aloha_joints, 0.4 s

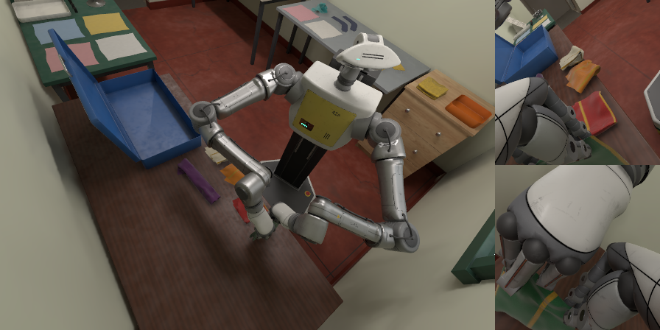R joints 72 40 -69 108 72 -54 14, 616 41 922, 1 1 -100, 34 94 1, 0, tips 16 37 135, 25 52 135, 7 55 136, -11 46 60. L joints 57 46 -46 114 100 -78 -39, 536 70 922, 0 -1 -100, 35 94 -1, 0, tips 16 -39 136, 25 -54 136, 8 -55 136, -11 -46 60. Torso joints 678. Base. Camera 915 34 1776, -51 -20 -84, -55 82 14
[0.997, 0.804, -0.809, 1.984, 1.752, -1.356, -0.673, 0.00, 0.016, -0.039, 0.136, 0.025, -0.054, 0.136, 0.008, -0.055, 0.136, -0.011, -0.046, 0.060, 1.257, 0.692, -1.205, 1.884, 1.255, -0.948, 0.240, 0.00, 0.016, 0.037, 0.135, 0.025, 0.052, 0.135, 0.007, 0.055, 0.136, -0.011, 0.046, 0.060, 0.678, 0.000, 0.000, 0.000]

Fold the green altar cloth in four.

[0.985, 0.796, -0.822, 2.043, 1.723, -1.334, -0.616, 0.00, 0.019, -0.058, 0.129, 0.023, -0.047, 0.133, 0.006, -0.046, 0.131, -0.011, -0.046, 0.060, 1.230, 0.735, -1.203, 1.960, 1.231, -0.953, 0.272, 0.00, 0.018, 0.054, 0.130, 0.023, 0.044, 0.132, 0.006, 0.046, 0.132, -0.011, 0.045, 0.061, 0.678, 0.000, 0.000, 0.000]
